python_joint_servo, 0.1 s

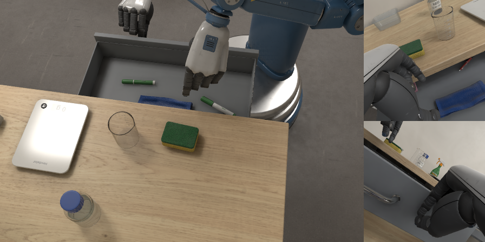R joints -8 42 -42 103 -165 -10 -169, 505 -99 808, 46 48 -75, 53 53 66, 0, tips 21 53 177, 24 72 177, 9 61 106, -15 57 94, -30 55 85. L joints -15 14 -19 134 -22 -88 71, 503 211 930, 20 -18 -96, -70 -71 -1, 47, tips 21 -20 176, 21 -113 178, 8 -62 105, -14 -57 93, -31 -56 85. Torso joints 561. Camera 822 721 1816, -22 -40 -89, -82 57 -5
right.servo_j([-0.136, 0.742, -0.740, 1.804, -2.879, -0.181, -2.958])
right.gripper.move(0.000)
right.move_thumb(0.021, 0.053, 0.177)
right.move_index(0.024, 0.072, 0.177)
right.move_middle(0.009, 0.061, 0.106)
right.move_ring(-0.015, 0.057, 0.094)
right.move_little(-0.030, 0.055, 0.085)
left.servo_j([-0.257, 0.249, -0.339, 2.339, -0.384, -1.537, 1.231])
left.gripper.move(0.047)
left.move_thumb(0.021, -0.020, 0.176)
left.move_index(0.021, -0.113, 0.178)
left.move_middle(0.008, -0.062, 0.105)
left.move_ring(-0.014, -0.057, 0.093)
left.move_little(-0.031, -0.056, 0.085)
torso.move(0.561)

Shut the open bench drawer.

right.servo_j([-0.059, 0.661, -0.783, 1.702, -2.881, -0.257, -2.974])
right.move_thumb(0.021, 0.054, 0.176)
right.move_index(0.022, 0.082, 0.179)
right.move_middle(0.008, 0.062, 0.105)
right.move_ring(-0.015, 0.057, 0.093)
left.servo_j([-0.257, 0.250, -0.337, 2.338, -0.381, -1.536, 1.231])
left.move_thumb(0.022, -0.019, 0.176)
left.move_middle(0.009, -0.062, 0.105)
left.move_little(-0.030, -0.056, 0.085)
